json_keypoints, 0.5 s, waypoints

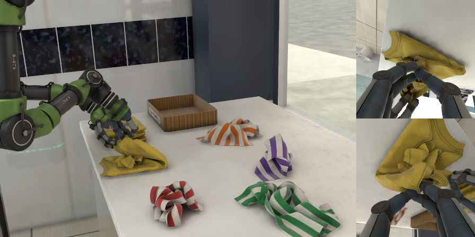R 393 -19 118, 31 28 -91, -68 73 -1, 0, tips 0 -5 145, 12 4 148, -12 -2 145. L 349 70 70, 21 -66 -72, 91 41 -11, 0, tips 0 7 146, 12 -5 146, -12 -4 147. Base. Camera 135 -1486 644, 27 91 -30, 95 -30 -5
{"right": {"points": [355.6, -52.5, 227.1, 399.4, -26.7, 118.0, 385.8, -12.0, 117.8], "thumb": [0.0, -5.2, 145.2], "index": [11.5, 3.8, 148.2], "middle": [-11.5, -1.6, 145.2]}, "left": {"points": [324.2, 149.2, 156.3, 358.3, 74.2, 68.5, 340.2, 66.0, 70.7], "thumb": [0.0, 7.0, 146.0], "index": [11.5, -5.1, 146.2], "middle": [-11.5, -4.1, 147.1]}, "base": [0.0, 0.0, 0.000]}

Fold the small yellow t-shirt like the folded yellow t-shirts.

{"right": {"points": [302.9, -77.6, 201.0, 359.4, -47.9, 98.8, 345.1, -34.0, 96.9], "thumb": [0.0, 19.0, 130.7], "index": [11.5, -19.3, 135.5], "middle": [-11.5, -17.4, 135.8]}, "left": {"points": [318.2, 144.6, 159.6, 357.8, 76.1, 68.8, 339.8, 67.3, 69.8], "thumb": [0.0, -20.0, 129.9], "index": [11.5, 12.9, 137.1], "middle": [-11.5, 16.4, 135.7]}}
